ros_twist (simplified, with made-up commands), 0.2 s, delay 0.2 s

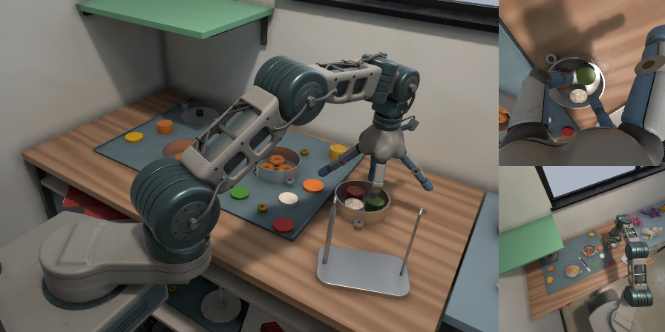R 632 -321 83, 1 0 -100, -93 -37 -1, 48, tips 0 -34 158, 122 0 139, 0 33 158, -122 0 140. Base. Camera -223 -524 667, 70 46 -55, 56 -83 2

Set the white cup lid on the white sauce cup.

twist: {linear: {x: -0.091, y: 0.191, z: -0.020}, angular: {x: -0.01, y: -0.06, z: 0.93}}
gripper: {position: 0.048}
thumb: {thumb_x: 0.000, thumb_y: 0.000, thumb_z: 0.000}
index: {index_x: 0.000, index_y: 0.000, index_z: 0.000}
middle: {middle_x: 0.000, middle_y: 0.000, middle_z: 0.000}
ring: {ring_x: -0.006, ring_y: 0.000, ring_z: -0.004}
cmd_vel: {linear: {x: 0.000, y: 0.000}, angular: {z: 0.00}}
